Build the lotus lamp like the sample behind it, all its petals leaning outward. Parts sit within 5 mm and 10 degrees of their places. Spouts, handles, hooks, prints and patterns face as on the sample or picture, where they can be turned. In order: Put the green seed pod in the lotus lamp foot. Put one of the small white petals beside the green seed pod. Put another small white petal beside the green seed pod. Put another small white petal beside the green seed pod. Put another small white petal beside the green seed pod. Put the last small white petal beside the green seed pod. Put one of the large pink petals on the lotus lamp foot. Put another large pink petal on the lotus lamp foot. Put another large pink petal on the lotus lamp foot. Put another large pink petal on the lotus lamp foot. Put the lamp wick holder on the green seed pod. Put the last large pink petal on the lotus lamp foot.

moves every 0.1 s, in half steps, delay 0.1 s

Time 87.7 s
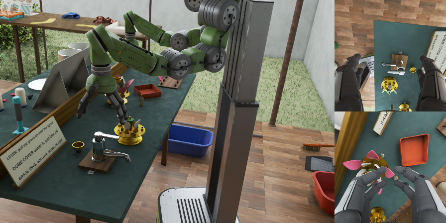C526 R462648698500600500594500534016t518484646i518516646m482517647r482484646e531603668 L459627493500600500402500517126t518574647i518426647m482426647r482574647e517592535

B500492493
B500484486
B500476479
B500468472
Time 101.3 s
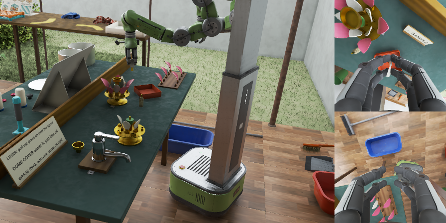C526 R574648862500600500591500458016t518484646i518516646m482517647r482484646e606604794 L462650711505600498471504596000t519505646i518496646m482493646r482506646e533605702

L484504394496462510500
L488502396496460508500
L492502398498460508500
L496502400498460510500
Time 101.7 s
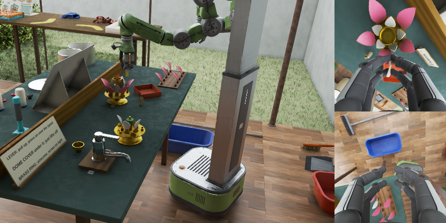C526 R574648862500600500591500458016t518484646i518516646m482517647r482484646e606604794 L457651689500600497445503584000t519505646i518496646m482493646r482506646e532608697

L498502402498460510500
L502502404498462508500
L506502406498462508500
L510502406498460508500
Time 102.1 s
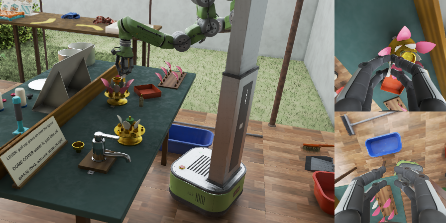C526 R574648862500600500591500458016t518484646i518516646m482517647r482484646e606604794 L456652669495600496424499565000t519505646i518496646m482493646r482506646e530610692

L514504408498460508500
L516502410500460510500
L520502412500460510500
L524502415500462508500
